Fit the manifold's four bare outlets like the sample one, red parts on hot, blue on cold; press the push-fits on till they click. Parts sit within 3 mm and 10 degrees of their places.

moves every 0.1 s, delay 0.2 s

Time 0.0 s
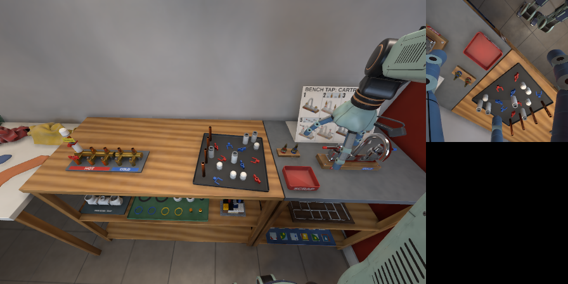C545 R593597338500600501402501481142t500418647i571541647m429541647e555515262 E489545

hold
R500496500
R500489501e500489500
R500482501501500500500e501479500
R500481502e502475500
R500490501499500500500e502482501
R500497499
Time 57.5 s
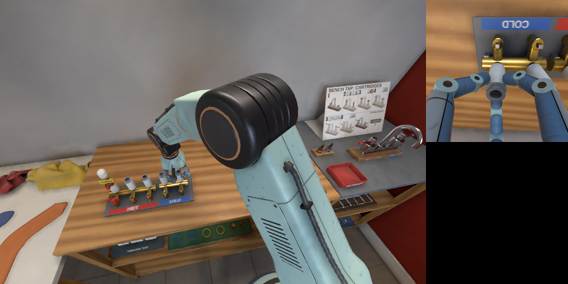C545 R462650348501600509405498532027t500479645i516509645m477512646e511537291 E489545

R524475511499493500500t500497501i504502501m500501500
R539479516499491500500t500501501
R546484520498489500500
R549487521498488500500
R551490522499488500500
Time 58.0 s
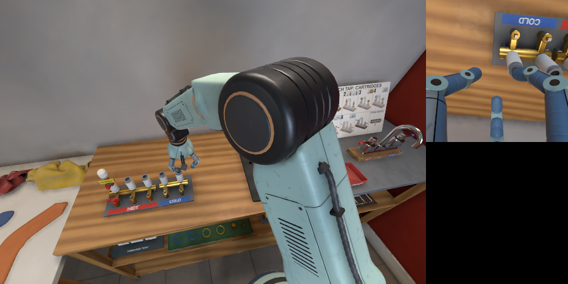C545 R475637354500600509402499521049t500468646i528516646m472516646e522531290 E489545

R549492521499489499500
R551493522499489499500
R550495523499489500500
R550497522499488499500
R550499522499488499500
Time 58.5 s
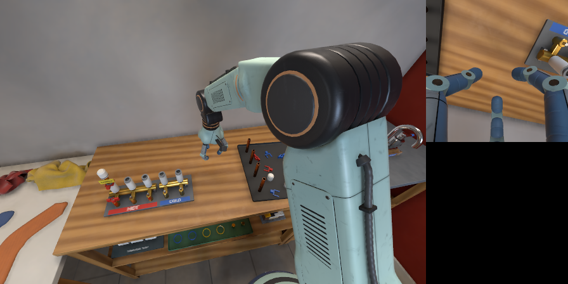C545 R503632366499600506400499499048t500468647i528516647m472516646e534529292 E489545

R550501522499489499500
R550504522499489499500
R550508522499488499500
R550512521499488499500
R548517521499489499500
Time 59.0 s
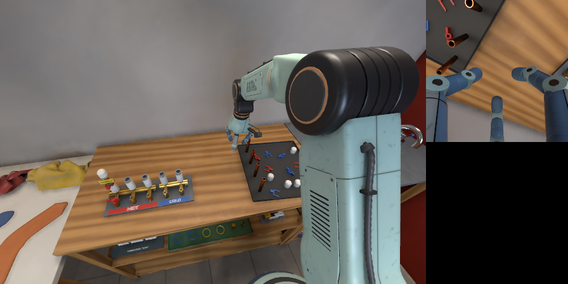C545 R531633378498600503403499477048t500468647i528516647m472516646e544533300 E489545

R545524520499489499500
R538534517500488499500
R529541513500489499500
R517542507500492499500
R507540503500494499500
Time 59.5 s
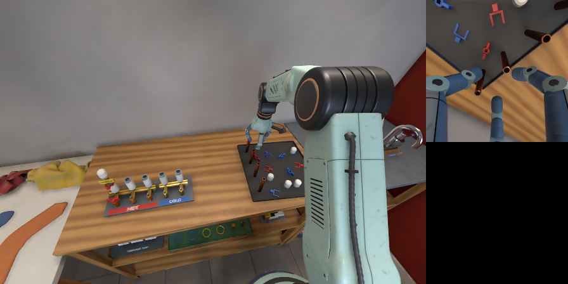C545 R554646388499600500410499456048t500468647i528516647m472516646e553545313 E489545

R502529500
R500518500
R500508500
hold
hold
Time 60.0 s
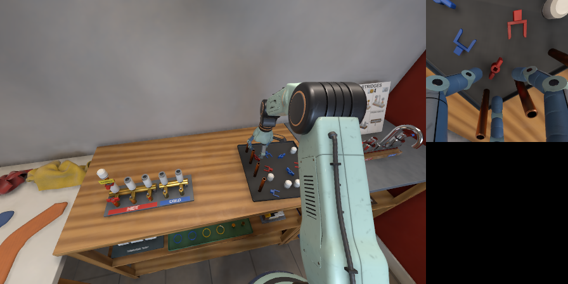C545 R558662390500600500414500450048t500468647i528516647m472516646e554551318 E489545

R499506500500499500500t500505500i496498500m504498500
R499514501500498500500
R499521501t500505500i496498500
R500523501500499500500t500505500i496497500m504498500
R500519500t500505500i496497500m503498500
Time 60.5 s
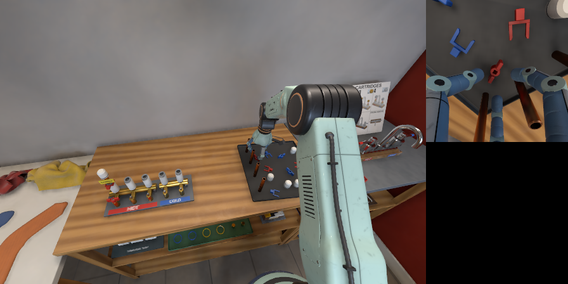C545 R557666390500600500414500448041t500472647i525514647m475515646e554554320 E489545

R500513500t500505500i496497500m503498500
R500506500t500505500i496498500m504498500
Rt500505500i496498500m504498500
Rt500505500i495498500m504498500
Rt500505500i495498500m504498500
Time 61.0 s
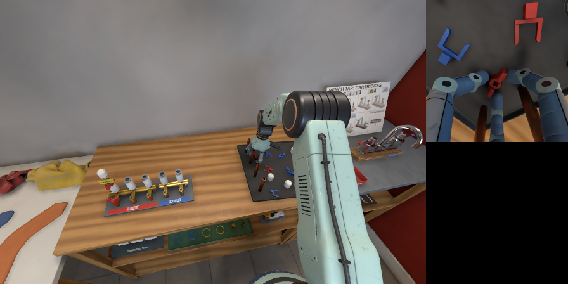C545 R557674390500600500415500448029t500480647i520511647m479512646e554558322 E489545

Rt500505500i495498500m504498500
Rt500501500i495497500m504497500
Rt500499500i500499500m504497500
Rm504497500
Rm504497500
